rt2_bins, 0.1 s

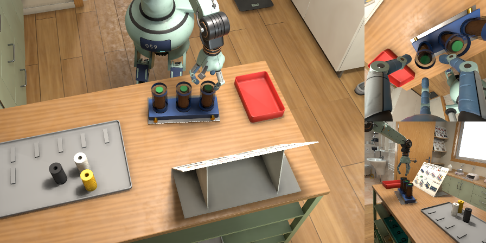R 467 261 194, 0 0 -100, -72 -69 0, 65, tips 0 -41 147, 35 20 147, -35 20 147. Base. Camera 1392 249 1276, -56 -5 -83, -10 99 1

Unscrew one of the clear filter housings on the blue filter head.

0 126 129 122 128 128 126 137 128 128 128 128 128 128 128 128 128 128 128 128
